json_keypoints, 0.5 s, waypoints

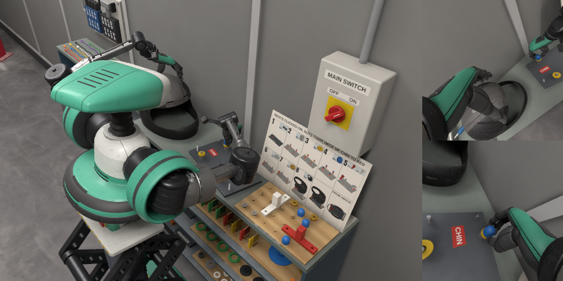R 591 129 61, 0 0 -100, 79 62 0, 12, tips 14 33 123, 26 65 126, 6 55 123, -10 43 56, -22 42 51. L 465 378 311, -1 1 -100, -99 16 1, 96, tips 15 12 123, 21 -106 124, 4 -106 125, -13 -107 122, -28 -104 102. Base. Camera -300 -809 1095, 50 60 -62, 76 -65 0
{"right": {"points": [590.5, 129.9, 180.7, 578.4, 119.5, 60.6, 603.7, 139.4, 60.7], "thumb": [14.0, 32.8, 123.1], "index": [25.8, 64.7, 125.7], "middle": [5.7, 55.2, 123.1], "ring": [-10.2, 42.6, 55.9], "little": [-21.9, 41.8, 50.9]}, "left": {"points": [465.9, 377.6, 430.9, 407.7, 387.7, 311.5, 522.2, 369.0, 310.4], "thumb": [15.1, 12.0, 123.1], "index": [21.1, -105.7, 124.2], "middle": [4.0, -106.2, 125.3], "ring": [-12.5, -106.9, 121.6], "little": [-28.1, -104.4, 102.2]}, "base": [0.0, 0.0, 0.000]}

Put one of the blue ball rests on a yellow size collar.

{"right": {"points": [588.6, 132.4, 168.5, 581.2, 126.0, 48.5, 596.9, 138.4, 48.6], "thumb": [21.7, 68.1, 105.8], "index": [20.0, 38.2, 114.5], "middle": [5.6, 53.0, 122.5], "ring": [-10.3, 42.7, 55.5], "little": [-21.5, 41.8, 51.0]}, "left": {"points": [465.1, 378.1, 430.9, 407.0, 388.2, 311.4, 521.4, 369.4, 310.4]}, "base": [-0.2, 0.0, 0.000]}
